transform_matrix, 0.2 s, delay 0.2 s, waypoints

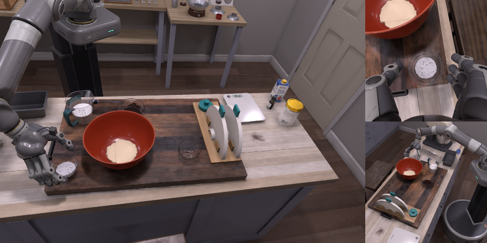R 640 -455 97, 37 34 -87, 68 -73 0, 117, tips 0 -71 176, 30 69 178, 0 69 178, -30 69 178. Base. Camera 1213 -575 852, -41 56 -72, 72 68 12
matrix: 0.637 0.679 0.366 0.640 0.586 -0.734 0.343 -0.455 0.501 -0.003 -0.865 0.097; gripper: 0.117; thumb: 0.000 -0.071 0.176; index: 0.030 0.069 0.178; middle: 0.000 0.069 0.178; ring: -0.030 0.069 0.178
base: 0.000 0.000 0.000

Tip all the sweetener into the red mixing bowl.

matrix: 0.637 0.677 0.368 0.640 0.586 -0.736 0.339 -0.455 0.501 0.000 -0.866 0.075; index: 0.030 0.070 0.178; middle: 0.000 0.070 0.178; ring: -0.030 0.070 0.178
